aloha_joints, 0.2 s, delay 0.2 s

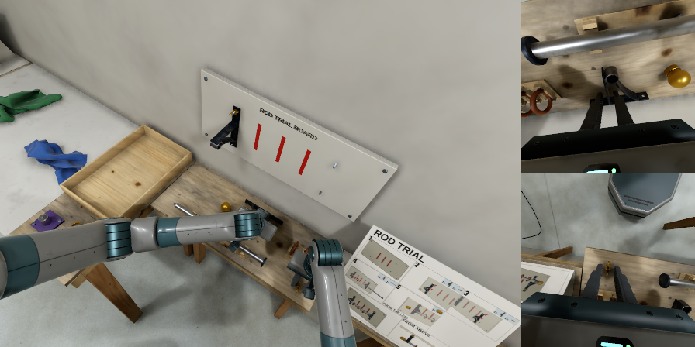R joints 35 19 -42 88 37 -103 35, 601 -164 29, -1 0 -100, -8 100 0, 28. L joints 35 10 -52 83 5 -77 54, 713 50 32, 57 3 -82, -5 100 0, 25. Torso joints 910. Base. Camera 231 -115 951, 56 25 -79, 56 -82 14
[0.608, 0.176, -0.916, 1.457, 0.090, -1.339, 0.937, 0.19, 0.616, 0.337, -0.736, 1.529, 0.648, -1.789, 0.607, 0.22, 0.910, 0.000, 0.000, 0.000]

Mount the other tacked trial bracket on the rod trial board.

[0.612, 0.167, -0.915, 1.408, 0.088, -1.298, 0.933, 0.19, 0.606, 0.333, -0.741, 1.507, 0.634, -1.762, 0.605, 0.22, 0.910, 0.000, 0.000, 0.000]
